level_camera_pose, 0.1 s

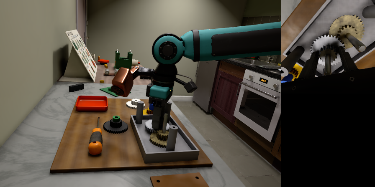R 81 276 562, 0 100 0, -34 0 -94, 47. Camera 334, 3 32 95, 100 -9 0
R520569390500600500466500406047

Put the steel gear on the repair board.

R520569390500600500466500406007
